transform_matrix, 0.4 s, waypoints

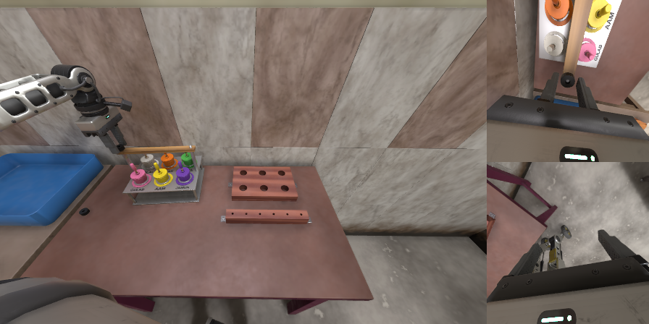R 270 -400 1053, 0 0 -100, -34 -94 0, 110. L 421 549 1010, 0 0 -100, -96 -29 0, 35. Base. Camera 120 23 1342, 70 21 -68, 28 -96 0
right matrix: 0.940 -0.342 0.003 0.270 -0.342 -0.940 0.002 -0.400 0.002 -0.003 -1.000 1.053; gripper: 0.110
left matrix: 0.290 -0.957 0.000 0.421 -0.957 -0.290 0.002 0.549 -0.002 -0.001 -1.000 1.010; gripper: 0.035
base: 0.000 0.000 0.000

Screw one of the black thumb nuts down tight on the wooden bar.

right matrix: 0.943 -0.333 0.005 0.270 -0.333 -0.943 0.000 -0.400 0.004 -0.001 -1.000 1.053
left matrix: 0.904 -0.427 0.004 0.421 -0.427 -0.904 -0.001 0.549 0.004 0.000 -1.000 1.009
